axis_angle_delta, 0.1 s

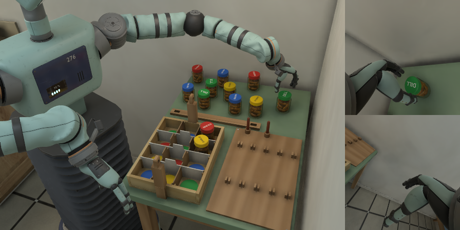R 508 -169 1038, -1 0 -100, 100 0 -1, 81, tips 13 -10 103, 18 89 104, 3 90 105. L 566 602 934, 0 -1 -100, -43 -90 1, 61, tips 13 -3 105, 18 -76 105, 4 -76 106. Base. Camera 949 -384 1624, -56 55 -62, 75 66 -9

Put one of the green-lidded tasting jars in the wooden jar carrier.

right position: 0.0 0.0 0.0; rotation: 0.64 0.77 -0.03 0.1
left position: 0.3 0.7 -1.2; rotation: 0.49 -0.10 0.87 1.1; gripper: 6.1; thumb: 0.0 0.0 0.0; index: 0.0 0.0 0.0; middle: 0.0 0.0 0.0
base: 0.0 0.0 0.0
